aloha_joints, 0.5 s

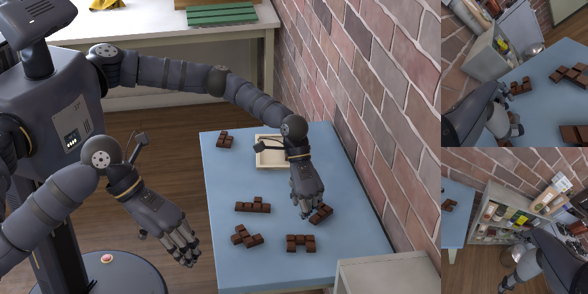R joints 82 53 -51 107 -114 97 -137, 555 -266 270, 0 0 -100, 100 0 0, 96, tips 15 -12 123, 21 106 124, 4 106 125, -13 107 122, -28 104 102. L joints 75 30 -76 61 92 -55 -26, 691 145 45, 0 -2 -100, -64 77 -1, 17, tips 17 -25 106, 17 -70 108, 6 -43 74, -10 -40 66, -21 -39 60. Torso joints 617. Camera 975 -846 1022, -37 71 -60, 90 43 -4
[1.313, 0.526, -1.330, 1.064, 1.610, -0.953, -0.454, 0.18, 0.017, -0.025, 0.106, 0.017, -0.070, 0.108, 0.006, -0.043, 0.074, -0.010, -0.040, 0.066, -0.021, -0.039, 0.060, 1.423, 0.930, -0.892, 1.874, -1.995, 1.694, -2.383, 1.00, 0.015, -0.012, 0.123, 0.021, 0.106, 0.124, 0.004, 0.106, 0.125, -0.013, 0.107, 0.122, -0.028, 0.104, 0.102, 0.617]

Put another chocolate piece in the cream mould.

[1.341, 0.163, -1.234, 0.485, 1.751, -1.122, -1.028, 0.17, 0.017, -0.024, 0.106, 0.017, -0.070, 0.108, 0.006, -0.043, 0.074, -0.010, -0.040, 0.066, -0.021, -0.039, 0.060, 1.424, 0.929, -0.892, 1.875, -1.995, 1.696, -2.381, 1.00, 0.015, -0.012, 0.123, 0.021, 0.106, 0.124, 0.004, 0.106, 0.125, -0.013, 0.107, 0.122, -0.028, 0.104, 0.102, 0.617]
